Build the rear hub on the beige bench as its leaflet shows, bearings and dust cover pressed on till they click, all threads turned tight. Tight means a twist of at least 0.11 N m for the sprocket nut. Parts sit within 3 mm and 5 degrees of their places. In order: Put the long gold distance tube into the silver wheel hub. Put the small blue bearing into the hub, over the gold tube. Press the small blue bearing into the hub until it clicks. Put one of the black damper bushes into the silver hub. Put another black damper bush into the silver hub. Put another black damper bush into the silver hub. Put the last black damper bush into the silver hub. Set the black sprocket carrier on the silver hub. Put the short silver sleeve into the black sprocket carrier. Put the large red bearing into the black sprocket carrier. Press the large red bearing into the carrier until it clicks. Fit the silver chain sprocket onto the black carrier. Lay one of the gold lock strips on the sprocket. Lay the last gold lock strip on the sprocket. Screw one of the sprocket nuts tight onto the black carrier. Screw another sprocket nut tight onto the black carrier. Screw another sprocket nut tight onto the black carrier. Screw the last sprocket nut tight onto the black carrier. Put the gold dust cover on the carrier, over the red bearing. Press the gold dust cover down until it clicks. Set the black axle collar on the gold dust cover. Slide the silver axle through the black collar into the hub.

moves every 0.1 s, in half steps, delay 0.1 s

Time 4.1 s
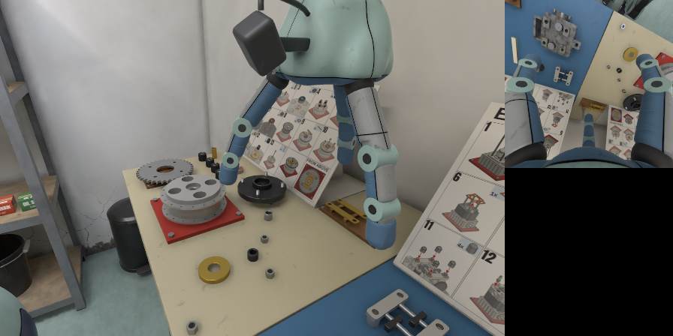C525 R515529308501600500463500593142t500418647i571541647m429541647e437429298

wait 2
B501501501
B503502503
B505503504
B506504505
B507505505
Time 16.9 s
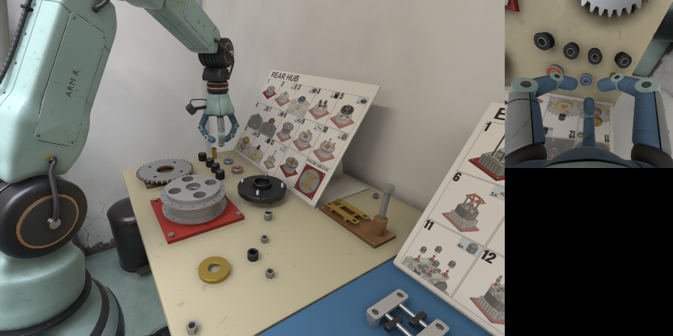C525 R474569446500600500480500598030t500475633i519511633m481511633e444474373

R475508541502502501500t500502500i500500499m500499500
R484506528i501500500m499500500
R490504518i501501501m499501501
hold
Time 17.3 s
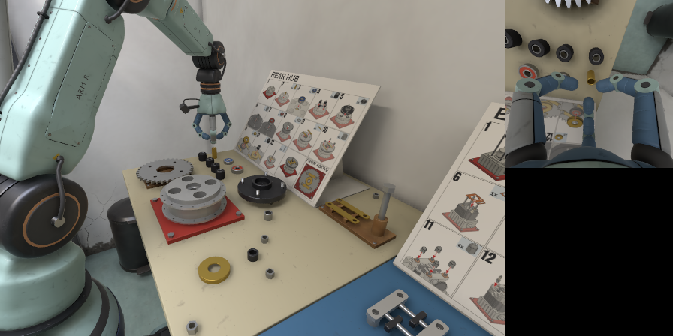C525 R469571454500600500482500598028t500477633i519511632m481510632e444477378

R499500502t500501500
hold
hold
R504510501
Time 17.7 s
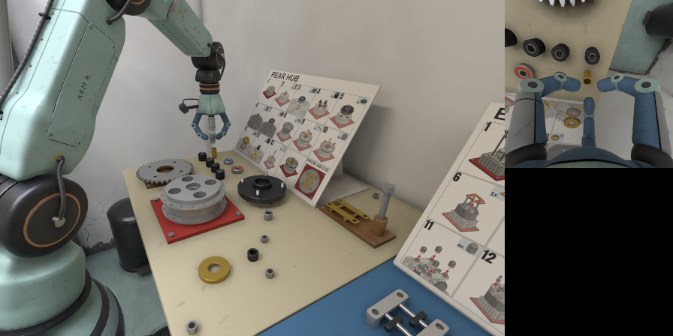C525 R468571455500600500482500598028t500478633i519511633m481511633e444477378

R507522504
R507536504498500499500
R503542503
R500534500
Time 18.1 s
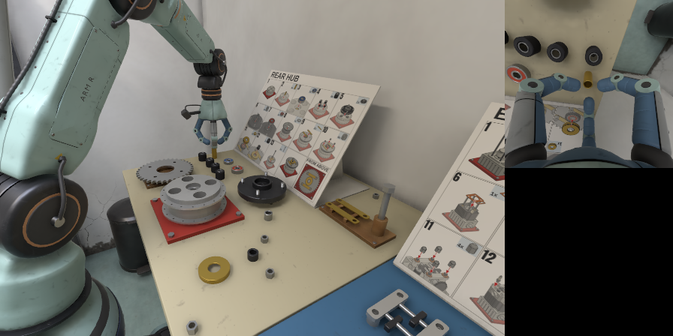C525 R470577455500600499482501598028t500478633i519511633m481511633e445479381

R500522500
R500510500
hold
R500500500
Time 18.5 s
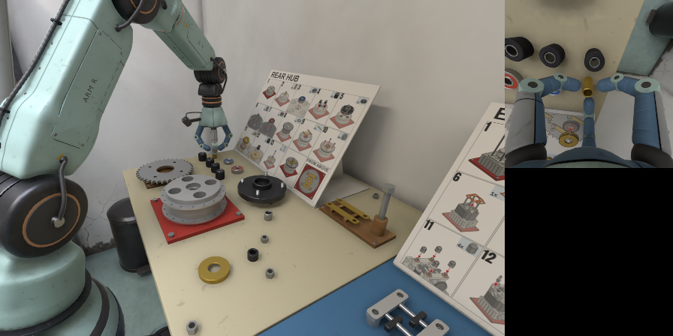C525 R470580455500600500482500598028t500478633i519511633m481511633e445480382

hold
Rt500505500i496497500m504497500
hold
Rt500505500i496497500m505497500
Rt500504500i496497500m505497500
Rt500504500i496498500m505498500
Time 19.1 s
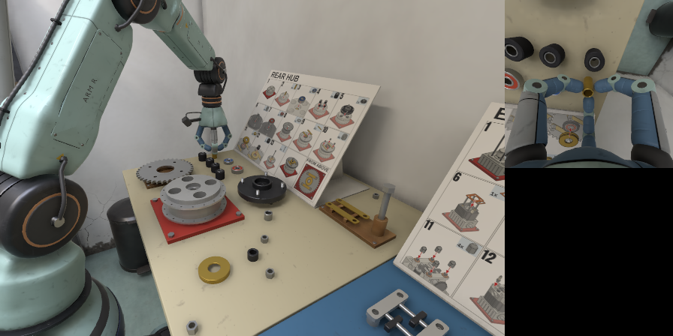C525 R470580455500600500482500598018t500483633i515508633m485508633e445480382

Rt500504500i495498500m505497500
Rt500500499i498499499m502499499
Rt500501498i496498497m504498497
Rt500504496i494496494m507496494
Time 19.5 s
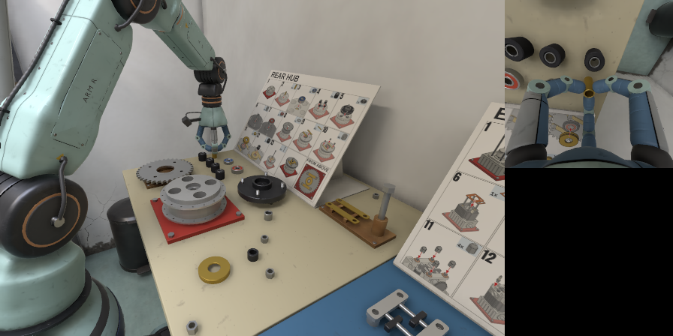C525 R470580455500600500482500598013t500485633i513507633m488507634e445480382

Ri493496494m507496494
Ri494496496
Rm506497496
hold
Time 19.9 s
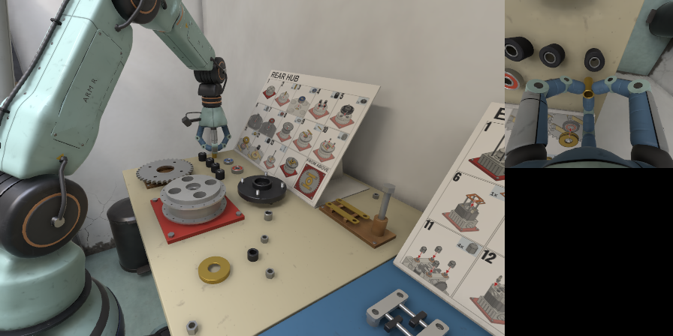C525 R470580455500600500482500598012t500485632i512506632m489506632e445480382

hold
R500484500
R500468494
R501450469
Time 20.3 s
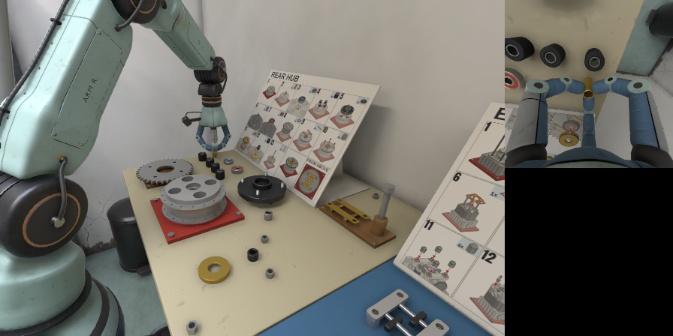C525 R470578455500600500482500598012t500485632i512506632m489506632e445479380

R500440439
R501446413
R501460398500500500500
R501474392
